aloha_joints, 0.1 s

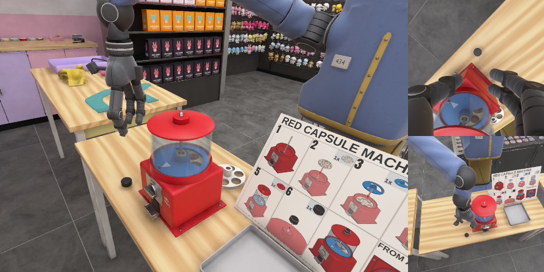R joints 118 27 -122 85 -74 25 -84, 880 -200 968, 1 0 -100, -65 -76 0, 46, tips 0 -35 177, 15 33 178, -15 34 178. Torso joints 582. Camera 1028 379 1243, -50 -72 -48, -84 55 4
[2.059, 0.468, -2.124, 1.490, -1.286, 0.442, -1.466, 0.30, 0.000, -0.035, 0.177, 0.015, 0.033, 0.178, -0.015, 0.034, 0.178, 0.582]

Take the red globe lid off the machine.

[2.134, 0.443, -2.143, 1.521, -1.288, 0.514, -1.306, 0.30, 0.000, -0.035, 0.177, 0.015, 0.033, 0.178, -0.015, 0.034, 0.178, 0.581]
